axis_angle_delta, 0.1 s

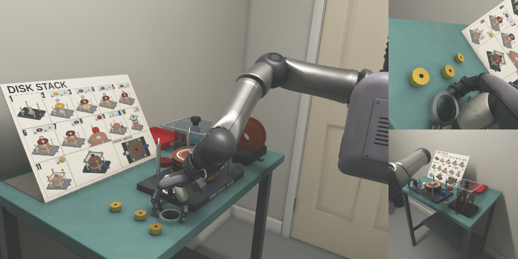R 421 229 13, 0 0 -100, 99 13 0, 46, tips 13 9 105, 21 67 105, 5 68 105, -8 36 47. Base. Camera 48 738 388, 52 -81 -27, -84 -55 5

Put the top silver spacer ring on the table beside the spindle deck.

position: 0.0 0.0 0.0; gripper: 3.2; thumb: 0.0 0.1 0.0; middle: 0.0 0.0 0.0; ring: 0.0 0.0 0.0
base: 0.0 0.0 0.0
